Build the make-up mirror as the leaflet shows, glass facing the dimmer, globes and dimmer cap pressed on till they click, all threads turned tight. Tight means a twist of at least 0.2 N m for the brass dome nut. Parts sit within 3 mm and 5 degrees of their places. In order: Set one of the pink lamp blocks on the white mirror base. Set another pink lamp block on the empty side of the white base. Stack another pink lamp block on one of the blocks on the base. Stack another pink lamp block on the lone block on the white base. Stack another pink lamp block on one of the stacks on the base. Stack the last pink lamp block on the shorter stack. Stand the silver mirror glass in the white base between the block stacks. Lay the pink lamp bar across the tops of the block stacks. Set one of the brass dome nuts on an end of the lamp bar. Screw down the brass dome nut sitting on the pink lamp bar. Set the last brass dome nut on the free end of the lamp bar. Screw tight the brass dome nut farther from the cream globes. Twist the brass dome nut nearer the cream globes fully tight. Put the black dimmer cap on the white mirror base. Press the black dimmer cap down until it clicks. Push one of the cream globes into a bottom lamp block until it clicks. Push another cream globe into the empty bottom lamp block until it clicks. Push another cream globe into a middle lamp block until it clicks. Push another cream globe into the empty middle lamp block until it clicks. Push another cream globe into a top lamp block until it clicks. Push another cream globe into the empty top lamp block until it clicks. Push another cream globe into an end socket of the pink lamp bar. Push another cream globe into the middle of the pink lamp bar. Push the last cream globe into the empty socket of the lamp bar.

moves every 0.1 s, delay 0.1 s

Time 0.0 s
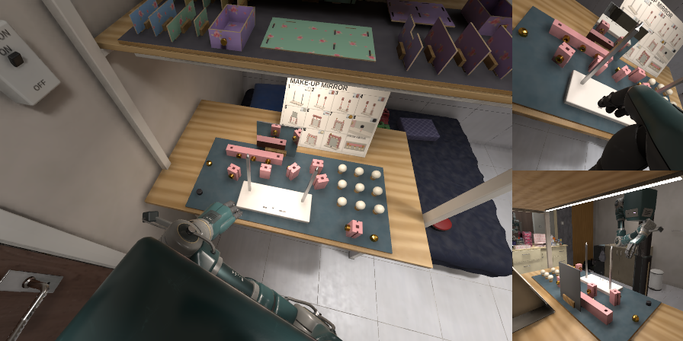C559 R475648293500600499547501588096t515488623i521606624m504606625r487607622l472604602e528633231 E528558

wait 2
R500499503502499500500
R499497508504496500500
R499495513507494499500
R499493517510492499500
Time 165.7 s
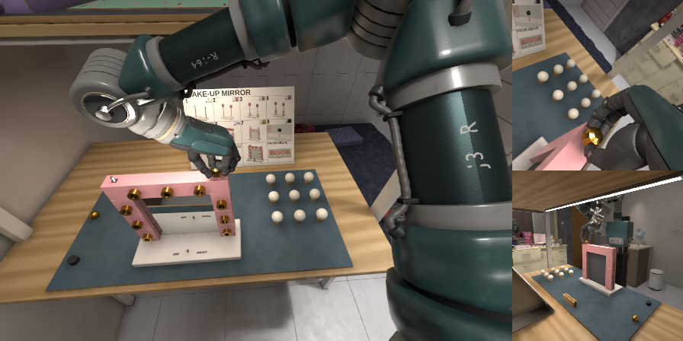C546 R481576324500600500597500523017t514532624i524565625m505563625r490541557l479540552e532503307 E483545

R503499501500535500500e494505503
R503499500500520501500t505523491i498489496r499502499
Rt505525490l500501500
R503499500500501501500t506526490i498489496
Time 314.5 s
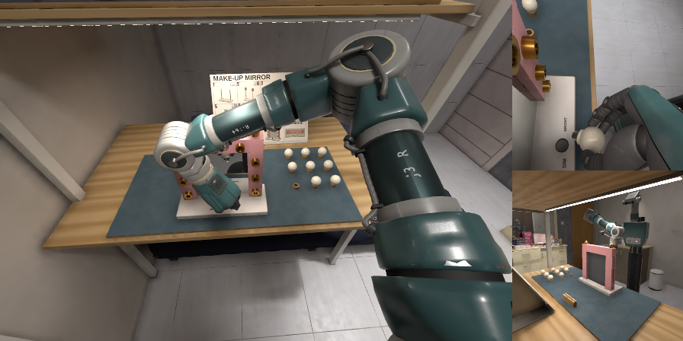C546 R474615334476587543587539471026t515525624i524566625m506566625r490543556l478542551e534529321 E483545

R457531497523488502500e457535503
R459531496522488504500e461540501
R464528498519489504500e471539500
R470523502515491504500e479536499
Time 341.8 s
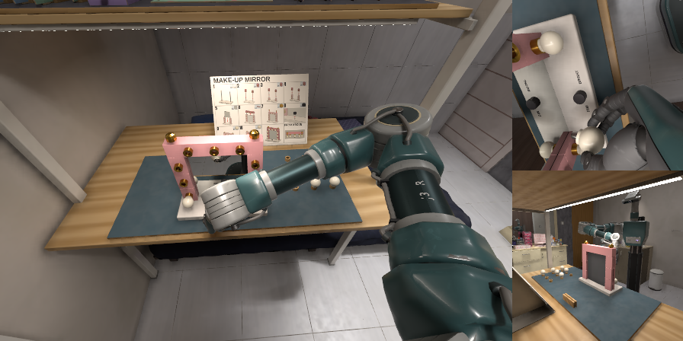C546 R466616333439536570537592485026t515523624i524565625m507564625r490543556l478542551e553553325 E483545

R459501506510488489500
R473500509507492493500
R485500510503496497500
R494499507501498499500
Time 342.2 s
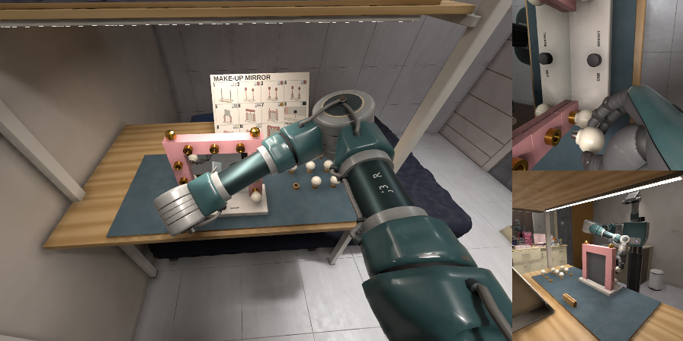C546 R451616336433536565550586503026t515523624i524565625m507564625r490543556l478542551e540550326 E483545

R498499502
hold
hold
R499501502502500500500
R499502504505500500500
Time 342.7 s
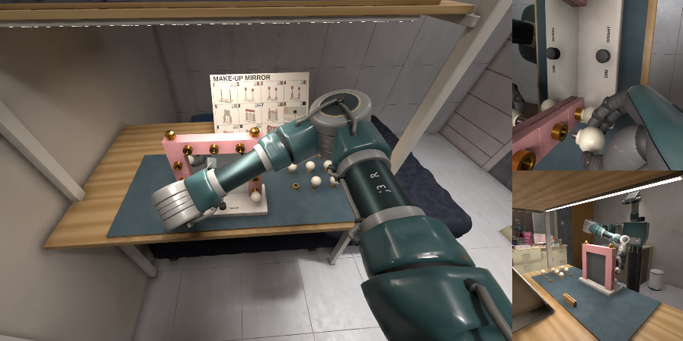C546 R450616337432536564550586504026t515523624i524565625m507564625r490543556l478542551e539550326 E483545

R499502506506500500500
R498501506506500501500t502514497i499494499m499494499
R498501506
R499501505502500500500
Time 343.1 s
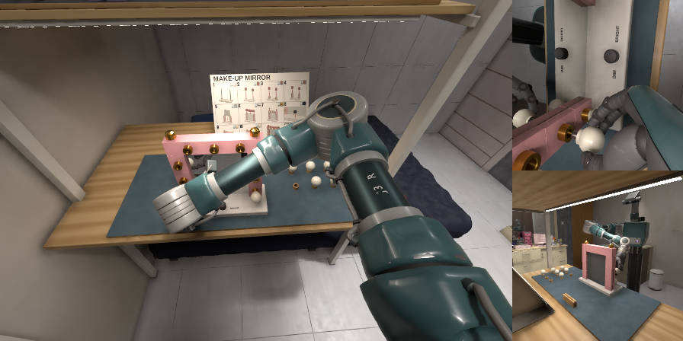C546 R449616341432530567550586511026t515523624i524565625m506564626r490543556l478542551e538552326 E483545

R500500504
R500499502
R499499501
R499500500
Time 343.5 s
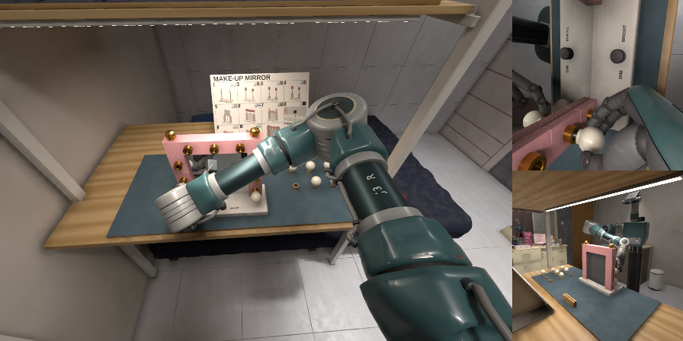C546 R449616342432530567550586512026t516523624i524565626m506564626r490543556l478542551e538552326 E483545

R499500499
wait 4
R500500498
hold
hold
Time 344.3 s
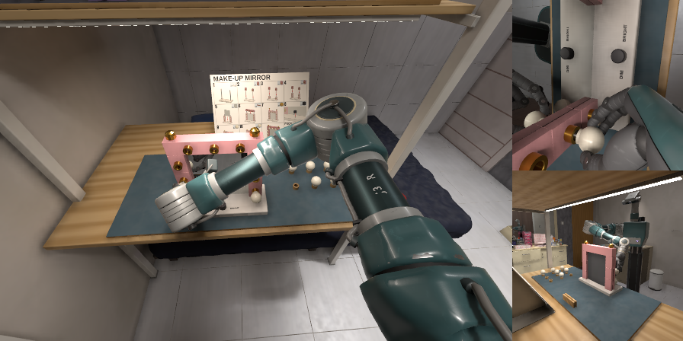C546 R449616342432530567550586512026t516523624i524565626m506564626r490543556l478542551e539552326 E483545

hold
R499500500t500514497i499493498m500494497
R499500501
R499500502
R499500503
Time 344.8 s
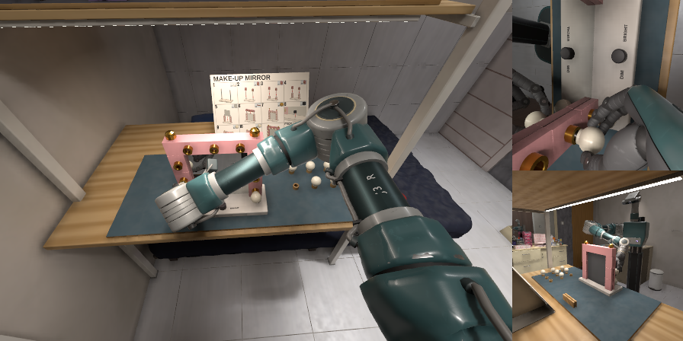C546 R449616343432530567550586512026t515523624i524565625m506564626r490543556l478542551e539552326 E483545

R499500503
R499500503
R499500503
Re500497500
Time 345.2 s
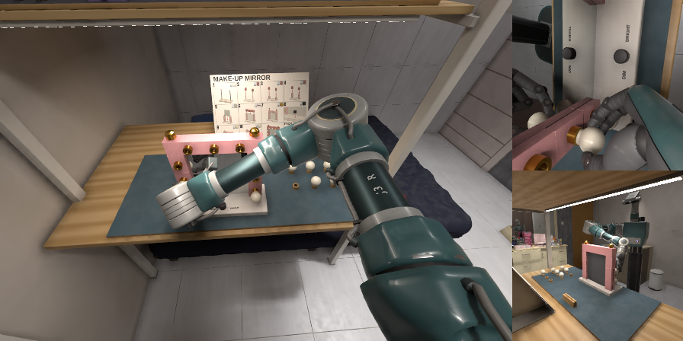C545 R449616344432530567550586512026t515523624i524564625m506564625r490543556l478542551e539552326 E483545

hold
R498501500
R499501498i499495499m500496500
R499501497
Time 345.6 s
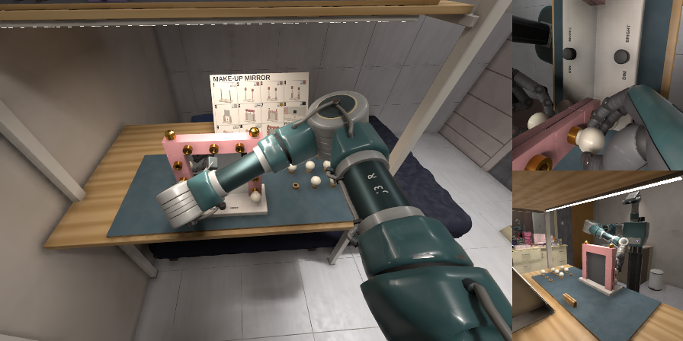C546 R449616344432530567550586512026t515522624i524564625m506563625r490543556l478542551e538551326 E483545

R499501497
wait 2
Rt500507498i500497499m500498499
R498501499t499500500i500499500m500499500
Rt500499500i500501500m500501500
Rt500499500i500502500m500502500
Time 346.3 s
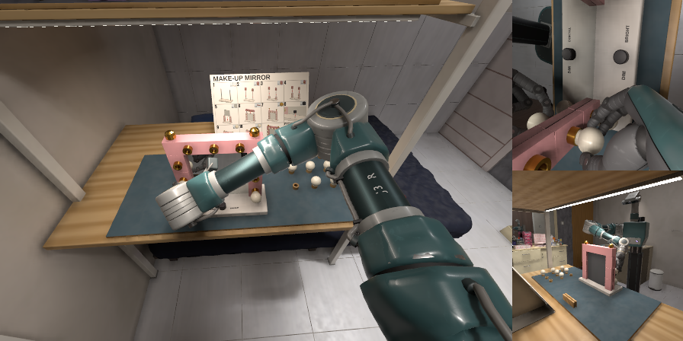C546 R449616344432530567550586512028t516521624i524564625m506563626r490543556l478542551e538551326 E483545

R499500498t500499500i500503500m500503500
R501499497t500498500i500503500m500504500
R504497491t500493500i500510500m500512500r500499504l500499503
R508496485499500500500t500489500i500514500m500516500
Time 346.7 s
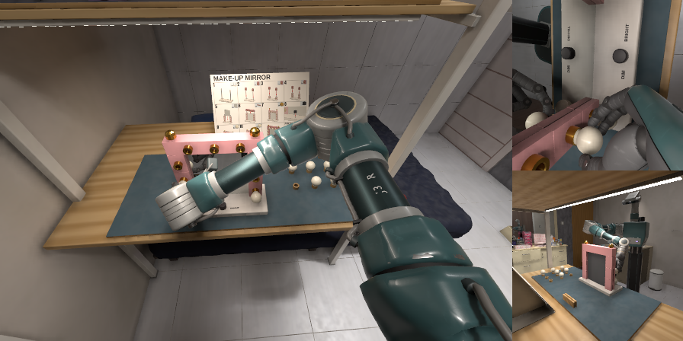C546 R450616343432530567550586512034t515519625i524568626m506567626r490543556l478542551e539551326 E483545

R520496480496502503500t500490500i500514500m500516500r500498507l501498506
R534497481491506506500t500495500i500509500r500500504l500499503e537498499
R549500492484510510500t500499500r500501503l500500503e560500494
R558501503479513513500t500501500r500500502l500500502e579502486
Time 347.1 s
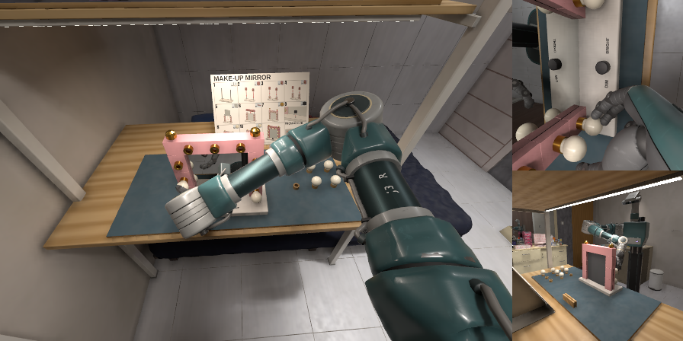C546 R458615337433532567547588504059t515509625i524582626m506583626r490541562l478540556e547551326 E483545

R563501508477515515500
R564499508477515515500
R563498506477515515500r500499501l501500501
R563495505478515515500r500499501
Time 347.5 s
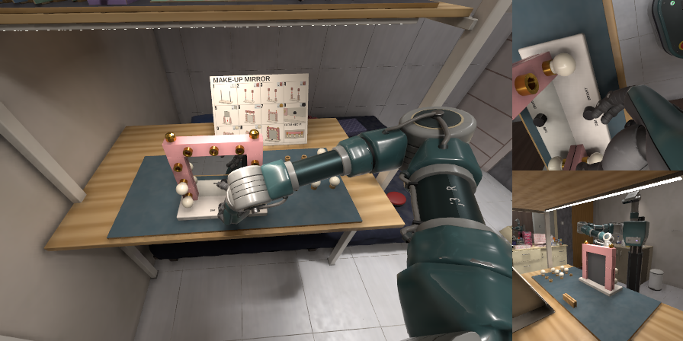C546 R487617340441542569522590463059t515510625i524584626m506584626r490541564l478540558e589554312 E483545

R563496507477515515500r500499501
R563498512476516516500r500500501l500499501
R561502519475516516500r500500501
R559504524474516515500
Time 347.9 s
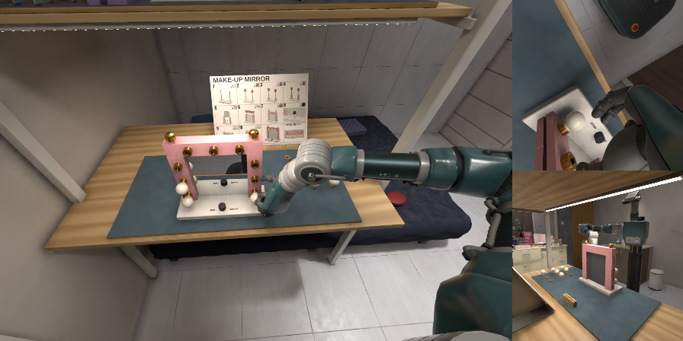C546 R510616343445551566495577436059t515510625i524584626m506584626r490540565l479540559e607555295 E483545

R557505528474516515500
R555504531474515515500
R555504533474515515500
R553504533474515515500
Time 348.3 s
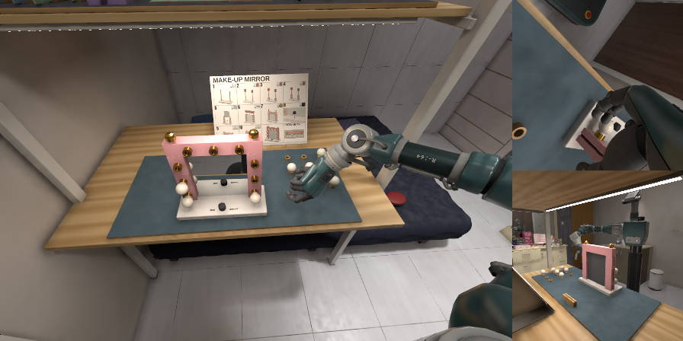C546 R538619357447564555461539417059t515510625i524584626m506584626r490540566l478539559e613558286 E483545

R548506530478513513500
R540510525482511511500e484508523
R526514515488508507500e486508519
R514514508494505503500e490507512
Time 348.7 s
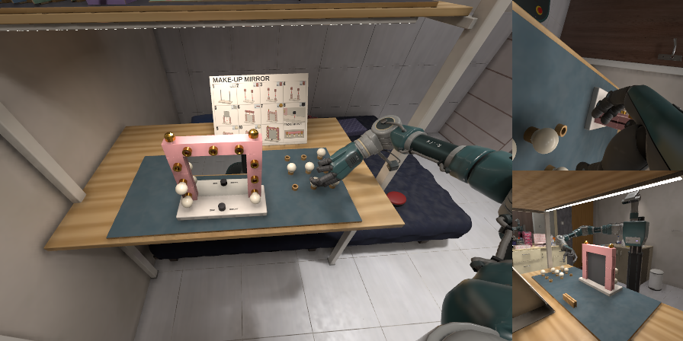C546 R557622368443570544442504418059t515510625i524584626m506584626r490540566l478539559e607560294 E483545

R505510501
R501504500
hold
R499500499
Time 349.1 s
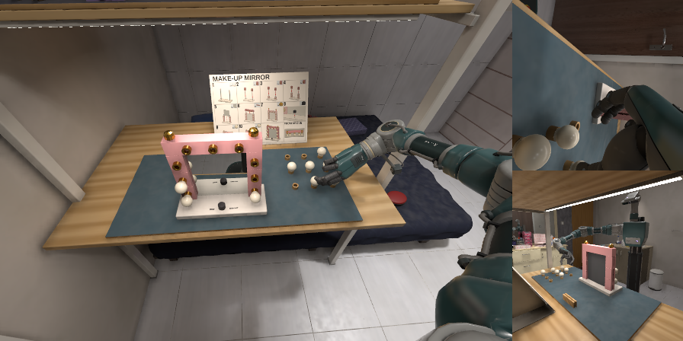C546 R559625370443570543440501420059t515510625i524584626m506584626r490540566l478539559e606561295 E483545

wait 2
R496509500t500502500i500497500m500497500
R492519501t500504500i500495500m500495500
R491523503t500504500m500495500
R493520503t500504500i500495500m500494500
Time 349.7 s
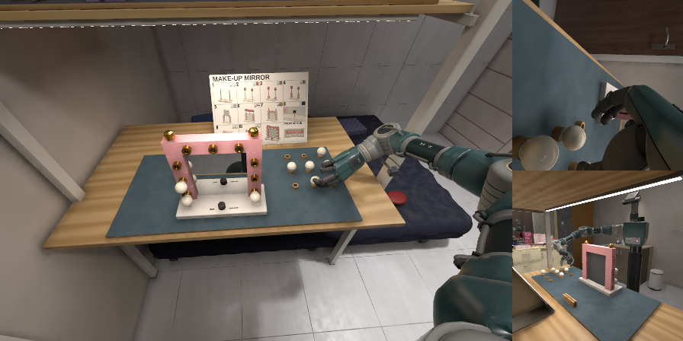C546 R557630371443570543440501420054t515512625i524580626m506581626r490540566l478539559e604563298 E483545

R496513501500500500500t500504500i500495500m500494500
R498507499t500504500i500494500m500494500
R499502499t500504500i500494500m500494500
Rt500504500i500494500m501494500
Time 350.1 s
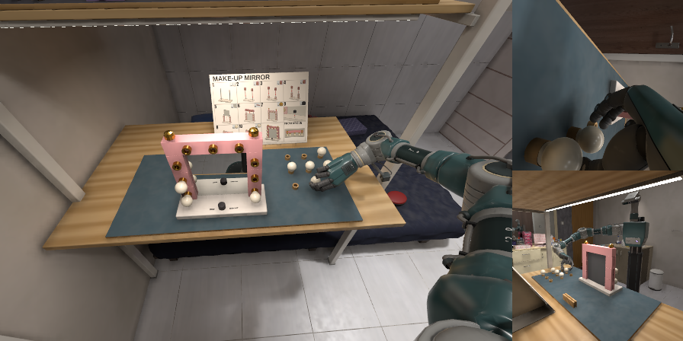C546 R556636371443570543440500420044t515516625i524575626m506575626r490540566l478539559e602565299 E483545

Rt500505500i500494500m501494500
Rt499505500i500494500m500494500
Rt499505500i500494500m500494500
Rt500505500i500494500m500497500
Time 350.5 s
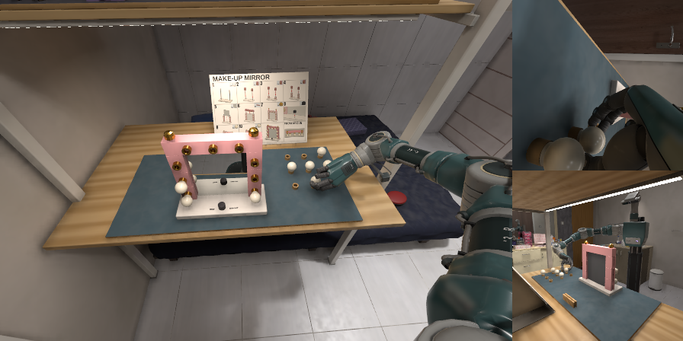C546 R556636372443570543440501420030t515521625i524567626m506567626r490540566l478539559e602565300 E483545

Rt500502499i500498499m500498499
Rt500507499i499497499m500496498
Rt501511497i499495498m500494497r500500497l501501498
Rt501515497i499493498m500493497
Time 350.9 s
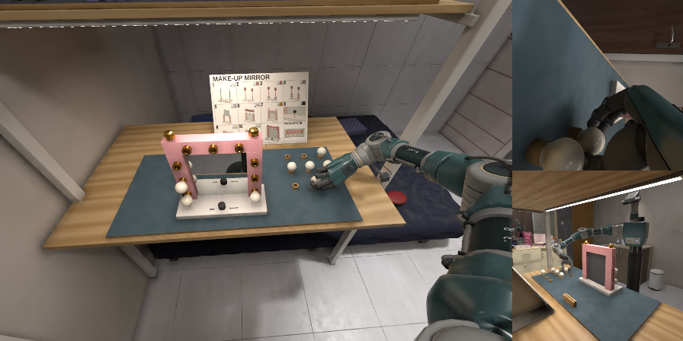C546 R556636372443570543440501420028t515522625i524565625m506566626r490540566l478539559e602565300 E483545

R499494498r500500497l501501497
R499488498m499493498r500500497l501500498
R499480498500499500500r500500497l500500498
R497475497499497498500r500500497l500500498
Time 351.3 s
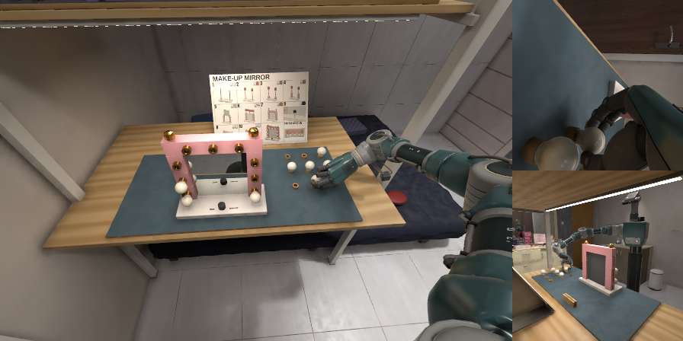C546 R556634371443570543440501420027t515523624i524564625m507565625r490540562l479540557e602565299 E483545

R491474493498489492500
R484477489497481486500r500500497l500501498
R480485487497477482500
R479492485499476481500e480485521
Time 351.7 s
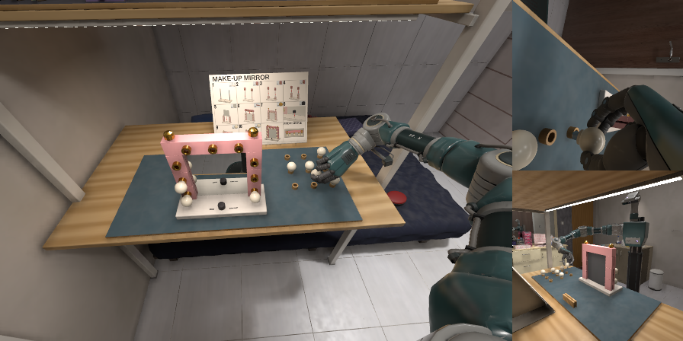C546 R553624369445577533453504412026t515523624i524564625m506565625r490540560l479540554e601560301 E483545

R480496484501476481500r500501498l500501498e480483517
R480497483503476481500e482485515
R480497481504476481500
R479496481506476482500r499501499l500500499
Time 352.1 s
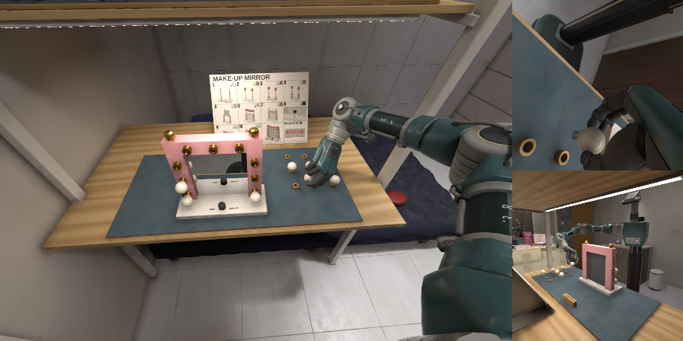C546 R545623362460590517488513402026t515523624i524564625m506565625r490541557l478541552e594553307 E483545

R479495481509476483500
R479495481510477483500
R479495481512477484500r500502499
R478496482513477486500
